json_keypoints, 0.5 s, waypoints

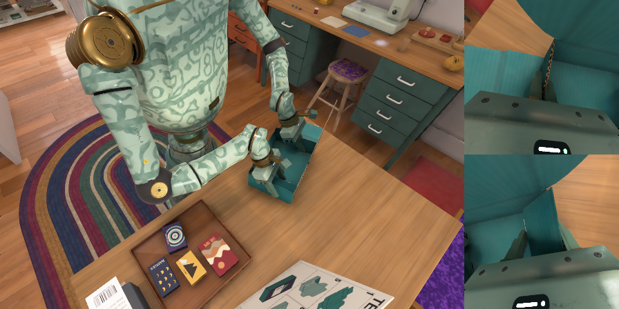R 441 -79 38, 49 5 -87, 4 -100 -3, 58. L 448 131 18, 55 0 -83, 0 -100 0, 3. Base. Camera 523 -515 746, -31 52 -79, 86 51 0
{"right": {"points": [382.3, -84.6, 142.3, 439.3, -39.7, 39.0, 442.5, -117.9, 36.4]}, "left": {"points": [381.7, 130.8, 118.3, 447.8, 119.2, 18.2, 447.8, 141.9, 18.2]}, "base": [0.0, 0.0, 0.000]}

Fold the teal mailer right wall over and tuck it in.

{"right": {"points": [389.3, -103.1, 130.7, 447.7, -83.3, 26.5, 448.7, -115.6, 25.9]}, "left": {"points": [377.7, 131.8, 108.9, 446.0, 121.8, 10.2, 446.1, 141.8, 10.3]}, "base": [-0.1, 0.0, 0.000]}
